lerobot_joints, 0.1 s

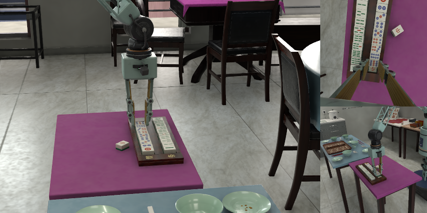R joints -42 61 78 0 42 105, 731 619 50, 0 0 -100, -90 -44 0, 37. Torso joints 161. Base. Camera 1344 -1052 736, -29 90 -34, 95 30 0
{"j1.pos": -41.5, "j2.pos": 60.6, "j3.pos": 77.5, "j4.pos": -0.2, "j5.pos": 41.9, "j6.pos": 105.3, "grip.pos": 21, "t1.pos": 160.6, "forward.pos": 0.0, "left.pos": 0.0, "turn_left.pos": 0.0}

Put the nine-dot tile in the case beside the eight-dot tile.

{"j1.pos": -41.5, "j2.pos": 60.6, "j3.pos": 77.6, "j4.pos": -0.2, "j5.pos": 41.9, "j6.pos": 105.3, "grip.pos": 27, "t1.pos": 160.6, "forward.pos": 0.0, "left.pos": -0.2, "turn_left.pos": 0.0}
